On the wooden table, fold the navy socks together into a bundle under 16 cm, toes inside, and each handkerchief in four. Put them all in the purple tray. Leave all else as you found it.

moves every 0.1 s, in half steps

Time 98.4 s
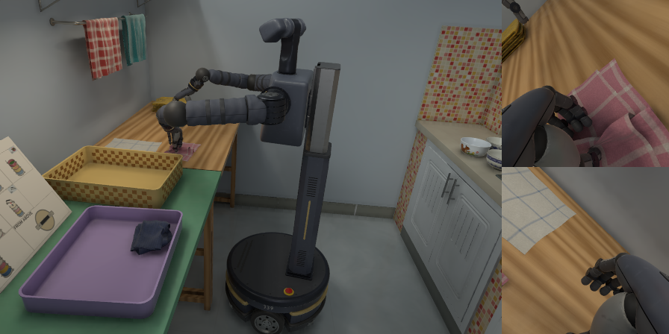C526 R418640693499600500400499496064t515507624i521586625m504586625r487587622l472589609e509606738 L420668641500600501487501401029t516472623i521429625m504427625r487430622l472428609e440596546

Lt500496500i500502500m500501500
Lt501489498i500505499m500503499l500503500
Lt501486497i500507499m500505499r500502500
Li500507499m500505499r500502500l500502500
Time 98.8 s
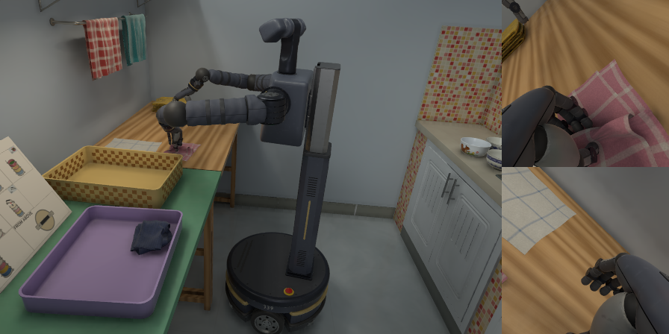C526 R418640693499600500400499496064t515507624i521586625m504586625r487587622l472589609e509606738 L420668641500600501487501401017t516463622i521432624m504431624r487432622l472430609e440596546

Lt500493498i500506499m500504500r500503500l500503500
Lt500496499i500505499m500503500r500503500l500503500
Lt500497499i500504499m500503500r500503500l500503500
Lt500497500i500504500l500503500
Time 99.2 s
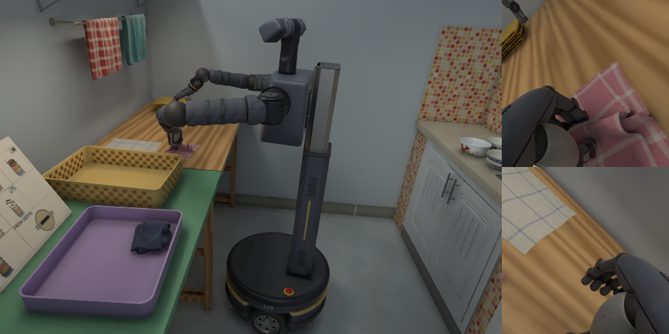C526 R418640693499600500400499496064t515507624i521586625m504586625r487587622l472589609e509606738 L420669641500600501487501401009t516459621i521437623m504434624r487436622l472434609e440596546

Lt500497499m500503500r500502500
Lt500497499
Lt500496499i500503500m500503500r500502500l500502500
L499500498i500503499m500503500
L499488498t500496499i500503499r500502500l500502500
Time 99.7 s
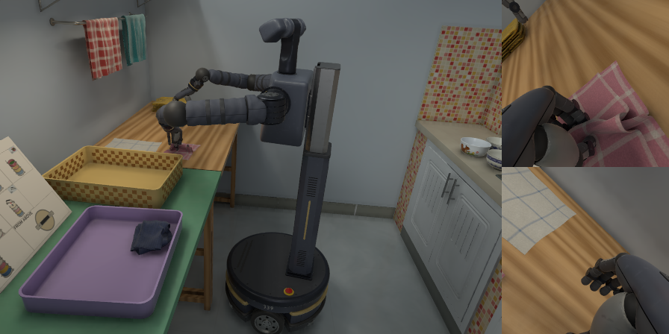C526 R418640693499600500400499496064t515507624i521586625m504586625r487587622l472589609e509606738 L420668641500600501487501401003t516457621i521440624m504437624r488438622l472437609e440596546

L500466500i500503499m500503499r500502500l501502500e499474498
L500440500i500503500e498458493
L502422501m500502500e500456492
L500410500t500497499r500501500l500501500e503452490
